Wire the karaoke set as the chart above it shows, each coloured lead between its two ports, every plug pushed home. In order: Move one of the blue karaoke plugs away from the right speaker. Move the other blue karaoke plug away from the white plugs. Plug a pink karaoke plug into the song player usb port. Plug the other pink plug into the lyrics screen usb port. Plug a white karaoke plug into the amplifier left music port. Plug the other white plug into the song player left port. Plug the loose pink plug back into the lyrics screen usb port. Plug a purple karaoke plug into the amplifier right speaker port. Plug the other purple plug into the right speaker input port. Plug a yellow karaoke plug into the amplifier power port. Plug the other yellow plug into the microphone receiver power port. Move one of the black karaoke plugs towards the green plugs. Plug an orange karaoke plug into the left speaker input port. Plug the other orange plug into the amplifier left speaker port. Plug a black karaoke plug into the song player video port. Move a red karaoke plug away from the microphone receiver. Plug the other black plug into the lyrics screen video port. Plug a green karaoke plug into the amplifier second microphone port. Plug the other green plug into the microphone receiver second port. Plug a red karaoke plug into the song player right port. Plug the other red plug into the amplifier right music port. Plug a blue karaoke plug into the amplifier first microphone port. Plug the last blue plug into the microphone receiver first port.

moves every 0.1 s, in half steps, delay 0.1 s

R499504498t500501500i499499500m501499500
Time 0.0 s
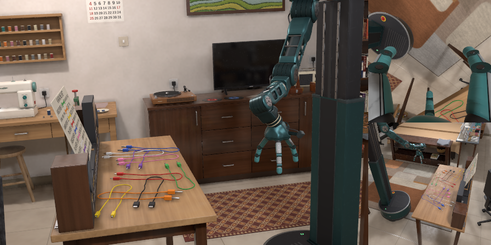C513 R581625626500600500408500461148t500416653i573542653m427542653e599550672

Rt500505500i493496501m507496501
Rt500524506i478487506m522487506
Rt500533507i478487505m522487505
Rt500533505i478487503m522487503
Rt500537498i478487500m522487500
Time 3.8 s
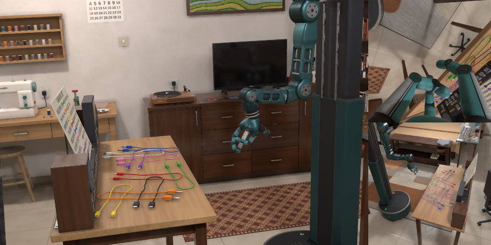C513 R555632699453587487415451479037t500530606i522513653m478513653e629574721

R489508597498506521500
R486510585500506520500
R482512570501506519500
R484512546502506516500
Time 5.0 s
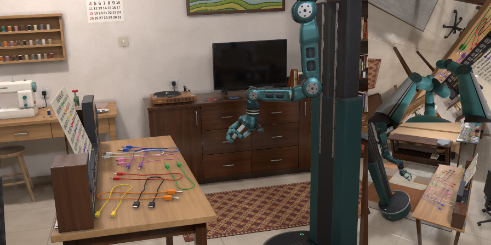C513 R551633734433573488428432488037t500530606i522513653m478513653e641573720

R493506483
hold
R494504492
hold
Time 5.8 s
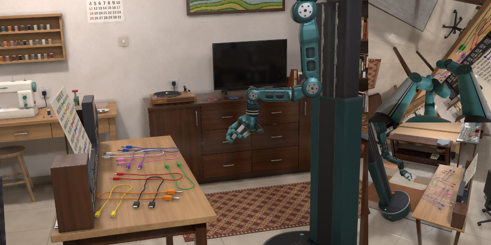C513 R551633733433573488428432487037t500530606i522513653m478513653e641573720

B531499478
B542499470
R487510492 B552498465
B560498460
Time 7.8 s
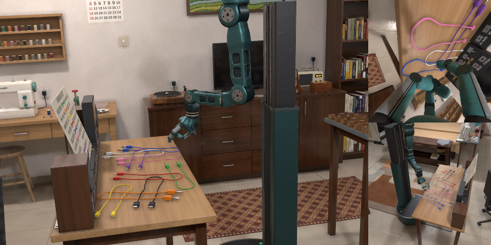C513 R477633748433573512428432512037t500530606i522513653m478513653e557573706

B566499488
R502502503 B568499487
B568499486
B566499487
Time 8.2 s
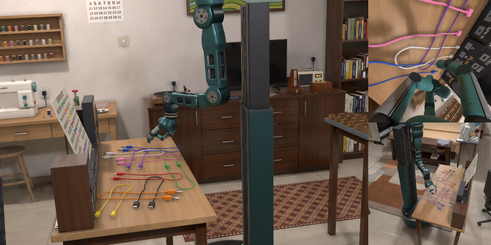C513 R451633751434573514428432515037t500530606i522513653m478513653e529573706

B562499488
B556499489
B548499490
B538500493
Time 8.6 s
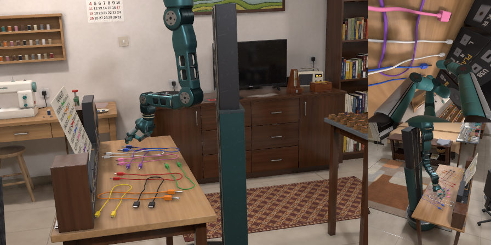C513 R427634755435574516428433518037t500530606i522513653m478513653e505573705

R518492477502500503500 B528500496
B516500497
hold
hold
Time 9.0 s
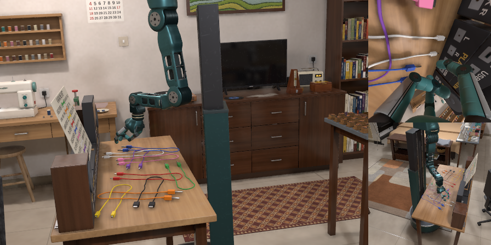C513 R414633756435574518429432519037t500530606i522513653m478513653e496572703

R501504504
hold
hold
hold
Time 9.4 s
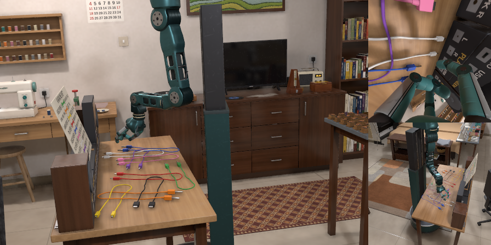C513 R415633756434573518430432519037t500530606i522513653m478513653e495573703

hold
hold
hold
hold
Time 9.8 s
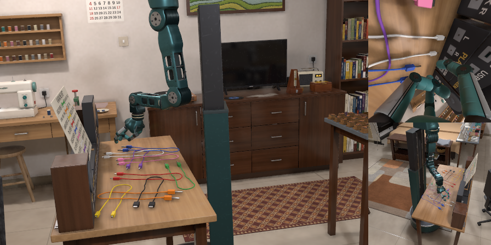C513 R414634757435573518429432520037t500530606i522513653m478513653e495573704

R506494491
hold
Re457520529
R500504497e457532529
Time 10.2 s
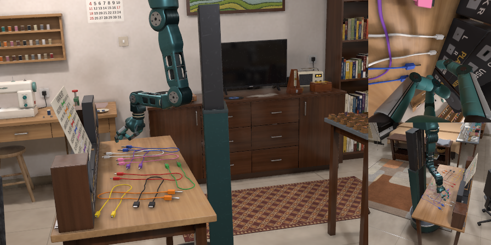C513 R415632757434573518429432519037t500530606i522513653m478513653e495572703

Re457540529
Re457542529
Re458542531
Re458540531
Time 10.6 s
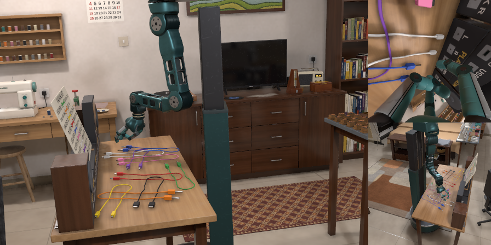C513 R415632757434573518429432519037t500530606i522513653m478513653e495578703

Re456534532
R502504493e455528530
hold
hold
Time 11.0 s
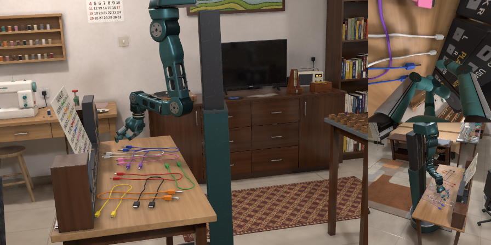C513 R415632757434573518429432519037t500530606i522513653m478513653e495584703

hold
hold
hold
R508506514500500497500
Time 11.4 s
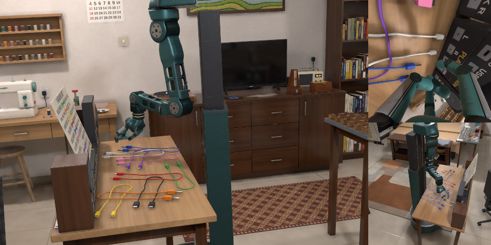C513 R414632757434573518429432519037t500530606i522513653m478513653e495585703

R514510537498500494500
R519514560497500490500
R524520574496500488500
R527524577496500488500
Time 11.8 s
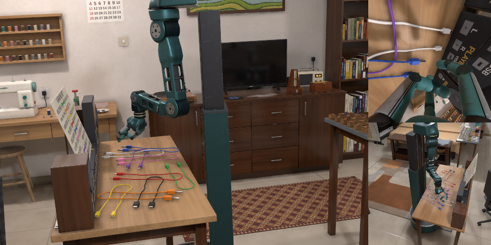C513 R417634765437576517427435520037t500530606i522513653m478513653e490585705

R526528570499500488500
R521526552500500490500
R514522532500500493500
R508514514
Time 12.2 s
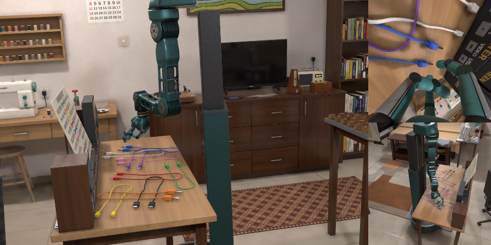C513 R422639780443581515422441521037t500530606i522513653m478513653e482586714

hold
hold
hold
R505514494
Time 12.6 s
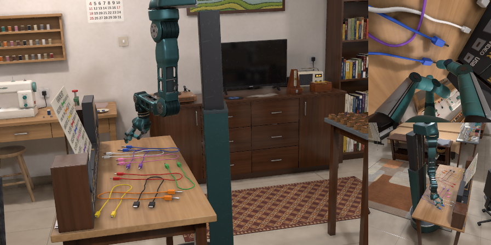C513 R422641782444582515421443521037t500530606i522513653m478513653e481586716

R508524494
R506520495
hold
R502504496
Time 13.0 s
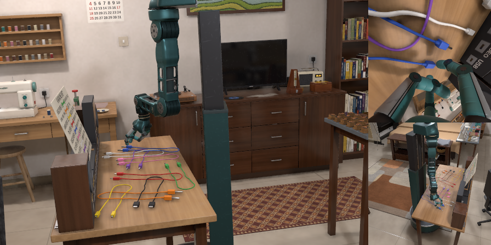C513 R423643782444582515421443521037t500530606i522513653m478513653e481586715

hold
hold
R504510495
R504518495500498500500
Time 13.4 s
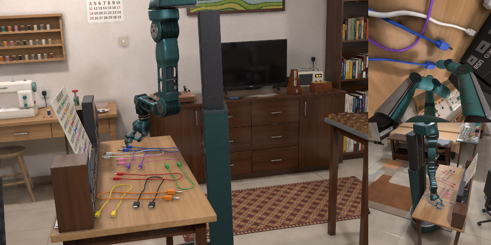C513 R423644782444582515421443521037t500530606i522513653m478513653e481586715

R502522496
R503520498
hold
R502506496
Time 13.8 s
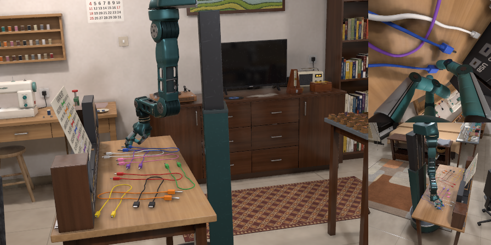C513 R423647781444582514421443520037t500530606i522513653m478513653e481586716

R502502496
hold
Ri492495500m508495500
Ri483490493m517490493
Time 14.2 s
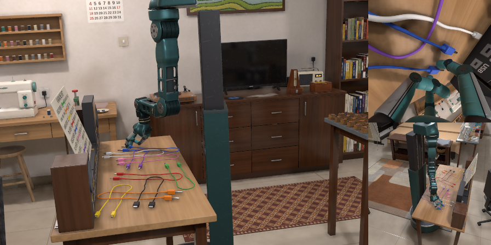C513 R423648781444582514421443520037t500530606i522513653m478513653e481586716

Ri481489490m519489490
Ri482489488m518489488
Ri482490488m518490488
Ri482490488m518490488
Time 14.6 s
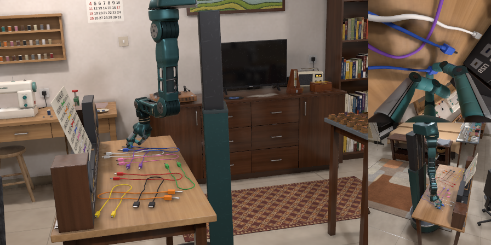C513 R423648781444582514421443520023t500530606i513507650m487507650e481586716

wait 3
Rt500500499
hold
hold
R503478498
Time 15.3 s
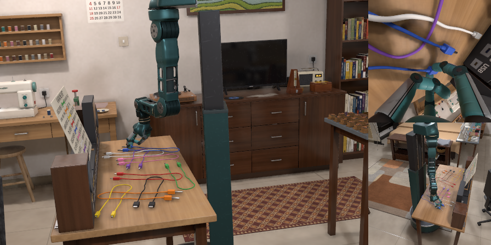C513 R423648781444582514421443520023t500530605i513507650m487507650e481586716

R507456502500502500500
R523448525501514502500
R542456551501528502500
R560470572501538502500
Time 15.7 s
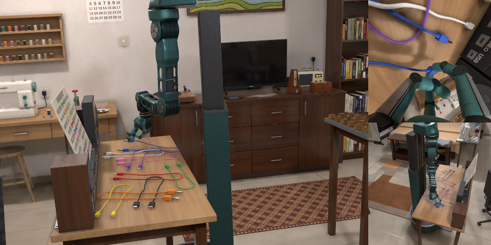C513 R426639785445582518422442525023t500530605i513507649m487507650e481586716

R568486586501544502500
R573502590501546502500
R571512590502546503500
R568522582502542503500
